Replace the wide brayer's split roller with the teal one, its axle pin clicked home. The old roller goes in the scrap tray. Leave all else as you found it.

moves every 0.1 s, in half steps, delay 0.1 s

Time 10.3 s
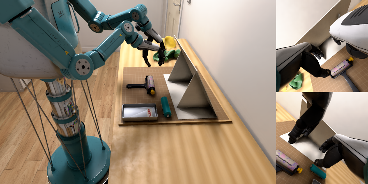C536 R520606457520598501598480503037t515521624i521573625m504573626e445577396 L520605480486599493401486497054t515487625i521419625m504418625e443573521

R500542500e503544499 L500542500e502546497
R500542500e503546499 L500544500e501546498
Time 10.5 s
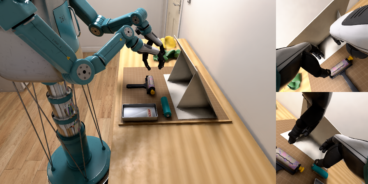C536 R520611457520598501598480503037t515521624i521573625m504573626e445582396 L520610480486599492401486497054t515487625i521419625m504418625e443578521

R500540500e503544499 L500540500e501546498
R500542500e503544499 L500540500e501546498
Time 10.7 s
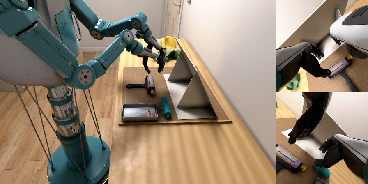C536 R520615457520598501598480503037t515521624i521573625m504573626e445587396 L520615480486599492401485497054t515487625i521419625m504418625e443583521

R500542500e503544499 L500542500e501546498
R501542498e502544501 L500544500e501546498
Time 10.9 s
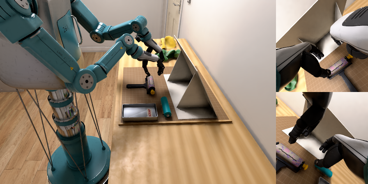C536 R520620457520598501598480503037t515521624i521573625m504573626e446592396 L520619480486599492401486497054t515487625i521419625m504418625e443588520

R501540498e502544501 L500540500e501546498
R500542500e503544499 L500540500e501546498
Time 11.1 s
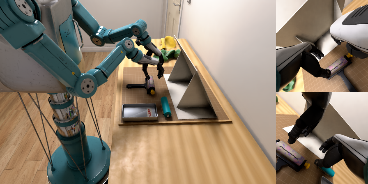C536 R520625457520598501598480503037t515521624i521573625m504573626e446597396 L520623480486599492401485497054t515487625i521419625m504418625e444593520

R499538502e504544501 L500538500e502546497
R500538500e504544501 L500540500e502546497
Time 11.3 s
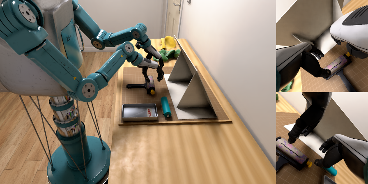C536 R520629457520598501598480503037t515521624i521573625m504573626e446601396 L520628480486599492401485497054t515487625i521419625m504418625e444598520

R500540500e503544499 L500542500e501548498
R500542500e503546499 L500540500e502548497
